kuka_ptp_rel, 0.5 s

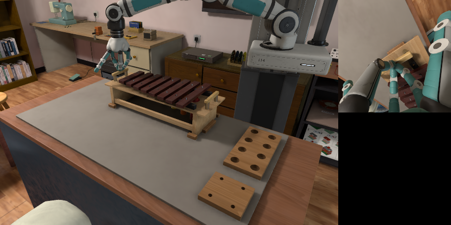R joints 69 62 46 0 71 -145, 325 -675 172, 0 -2 -100, 23 97 -2, 0, tips 0 -10 146, 113 -37 129, 7 2 144, -6 4 144, -113 -36 129. Torso joints 711. Base. Camera 1286 -54 571, -81 -31 -50, -36 93 0

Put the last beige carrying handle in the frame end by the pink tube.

PTP_REL {A1 -0.04, A2 -0.14, A3 -0.03, A4 -0.02, A5 0.17, A6 0.04}
GRIP(18.9)
SET_thumb({thumb_x 0.0, thumb_y 1.1, thumb_z 0.5})
SET_middle({middle_x -2.4, middle_y 6.6, middle_z 1.6})
SET_ring({ring_x 0.5, ring_y 4.6, ring_z 1.3})
